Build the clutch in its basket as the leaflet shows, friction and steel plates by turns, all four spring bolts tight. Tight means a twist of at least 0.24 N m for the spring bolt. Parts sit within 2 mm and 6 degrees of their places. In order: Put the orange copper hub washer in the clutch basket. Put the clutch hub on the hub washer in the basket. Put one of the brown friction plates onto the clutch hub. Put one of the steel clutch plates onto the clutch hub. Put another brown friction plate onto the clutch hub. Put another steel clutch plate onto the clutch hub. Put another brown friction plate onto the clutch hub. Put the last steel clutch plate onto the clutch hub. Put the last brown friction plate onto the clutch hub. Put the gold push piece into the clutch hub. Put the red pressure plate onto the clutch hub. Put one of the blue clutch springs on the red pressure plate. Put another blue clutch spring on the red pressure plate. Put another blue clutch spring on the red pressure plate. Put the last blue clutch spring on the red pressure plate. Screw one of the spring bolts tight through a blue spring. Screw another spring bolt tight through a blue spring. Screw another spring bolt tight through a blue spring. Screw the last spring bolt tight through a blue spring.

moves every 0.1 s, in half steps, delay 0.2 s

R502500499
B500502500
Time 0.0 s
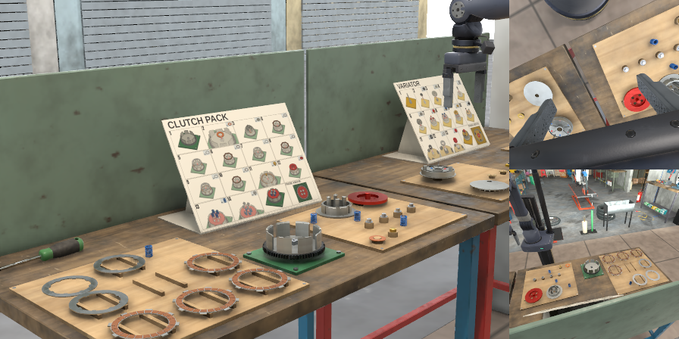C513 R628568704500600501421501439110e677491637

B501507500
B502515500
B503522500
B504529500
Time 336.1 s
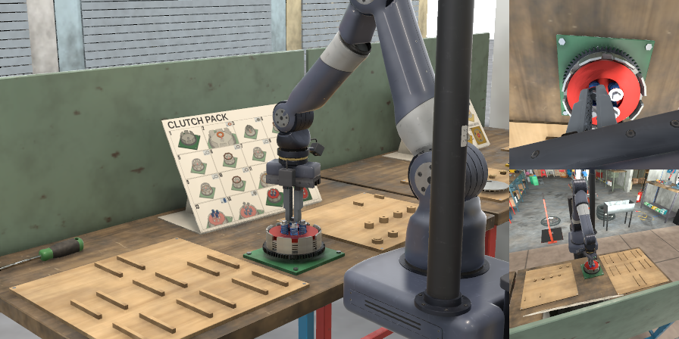C513 R518620635499600501586501449009e557497598

R502520499498608501500
R502522499498608501500
R502522499500606500500
R502522499500608500500
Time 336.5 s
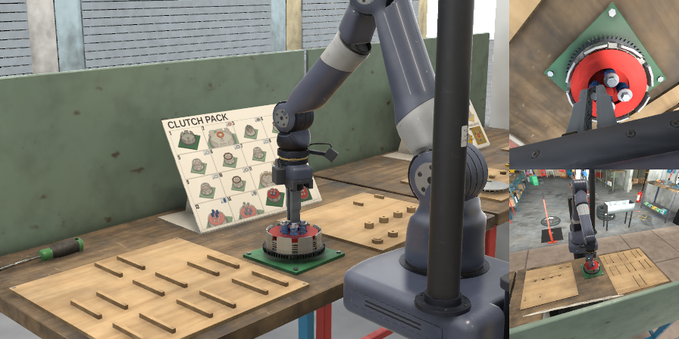C513 R518620635499600501524501403009e557497598

R500524500500608500500
R500524500498608501500
R502524499498608501500
R502526499500608500500
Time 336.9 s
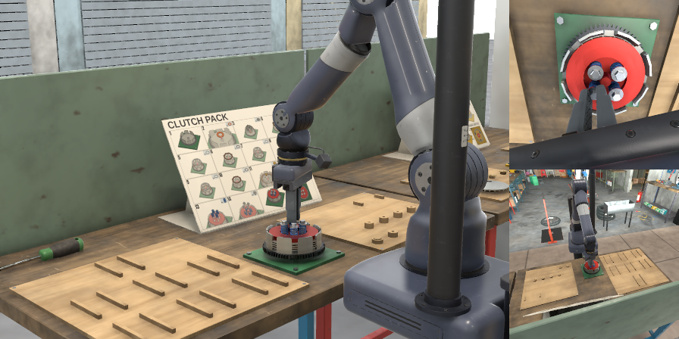C513 R518620635500600501448501414009e557497598

R502526499500606500500
R502528499500606500500
R502528499498608501500
R502528499498608501500
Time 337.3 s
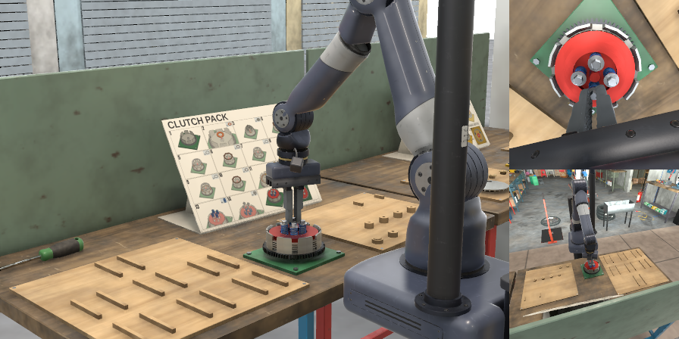C513 R518621635500600501403500476009e557497598

R502530499498606501500
R502530499500594500500
R502530499500580500500
R502530499500568500500
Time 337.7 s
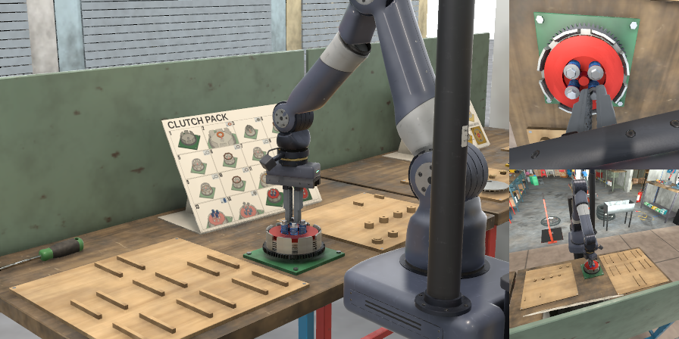C513 R518621635499600501414499550009e557497598

R502530499498556501500
R502526499498534501500
hold
R502524499499506498500
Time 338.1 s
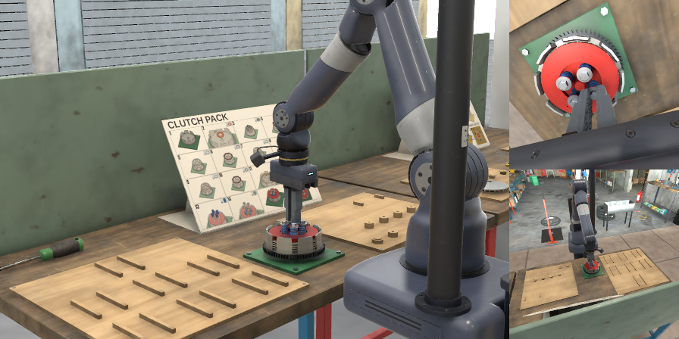C513 R518621635499600501443499582009e557497598

hold
hold
hold
R502512499
R502502499500504500510
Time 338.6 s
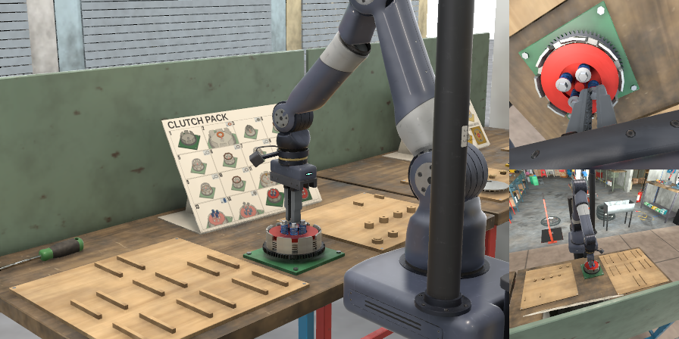C513 R518621635500600501444499583009e557497598

R502498499500502500507
hold
hold
hold
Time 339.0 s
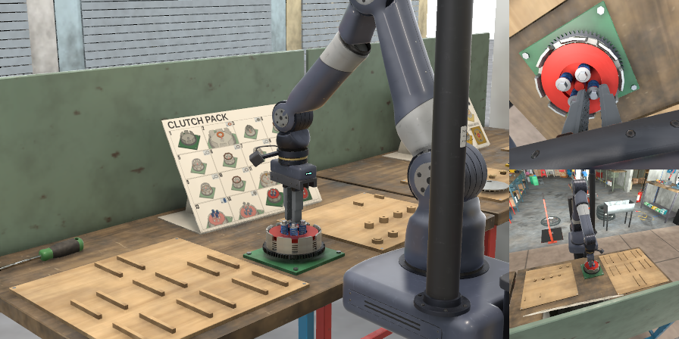C513 R518620635500600501444499583016e557497597

hold
R502482499
R504458499500502500540
R508432493500500500540
R515416488500500500539
R523414481
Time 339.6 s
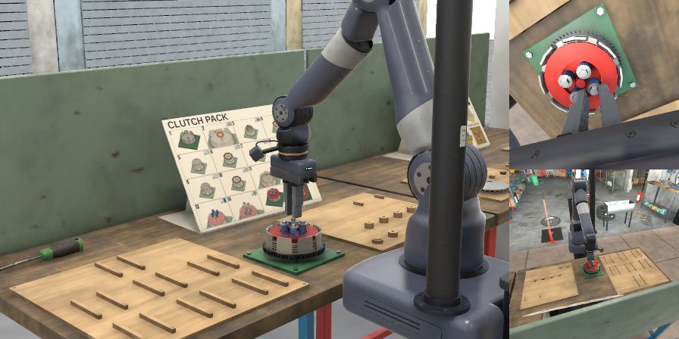C513 R518616635500600501445499584020e560495595

R529420474
R529440474
R523462481
R512484491
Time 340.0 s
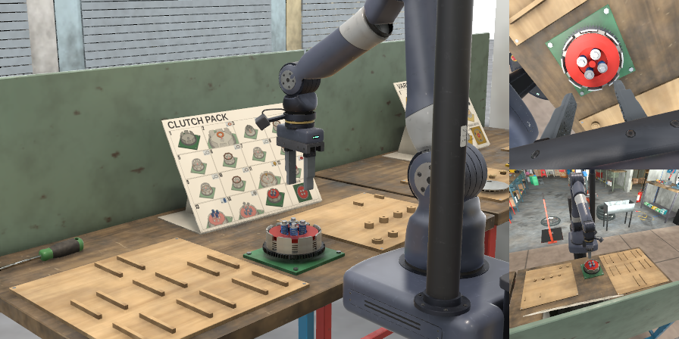C513 R523596630500600501445499584059e575489581

R504496499
hold
hold
hold
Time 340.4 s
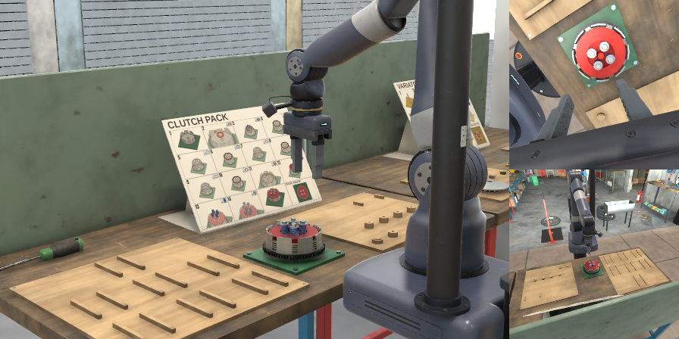C513 R525593628500600501445499584059e577489579

R494512507500496500460
R484528515500492500460
R477550524500488500462
R474564527500484500500
